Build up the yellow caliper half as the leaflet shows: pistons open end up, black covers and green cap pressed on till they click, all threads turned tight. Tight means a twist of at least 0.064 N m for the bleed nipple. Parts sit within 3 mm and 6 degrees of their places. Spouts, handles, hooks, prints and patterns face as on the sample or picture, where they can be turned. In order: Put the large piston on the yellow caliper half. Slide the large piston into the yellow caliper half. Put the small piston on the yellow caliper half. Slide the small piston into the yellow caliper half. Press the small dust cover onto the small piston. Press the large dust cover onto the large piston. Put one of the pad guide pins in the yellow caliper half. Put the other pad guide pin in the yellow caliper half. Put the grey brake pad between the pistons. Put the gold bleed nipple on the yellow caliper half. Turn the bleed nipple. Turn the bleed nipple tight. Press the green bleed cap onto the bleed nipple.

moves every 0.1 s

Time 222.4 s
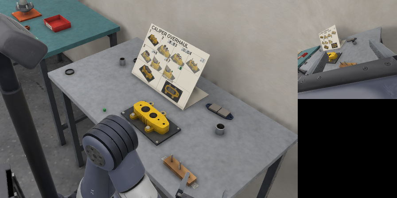C540 R541699386537508593590521463110e477629364

hold
B500503501
B500509504
B500519507
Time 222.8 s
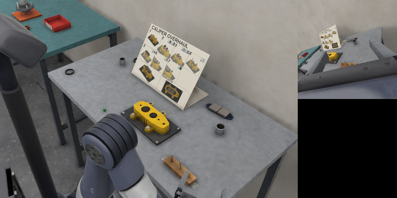C540 R540699388536508593590521463110e477629365

B499529510
B499538514
B499545517
B499553520
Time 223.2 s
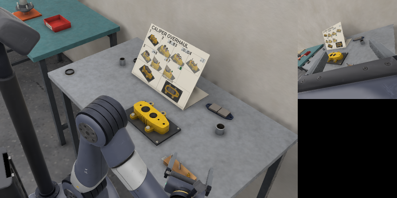C540 R531699409532508595592521467110e471629381

B498558522
B498563524
B498567525
B498569525
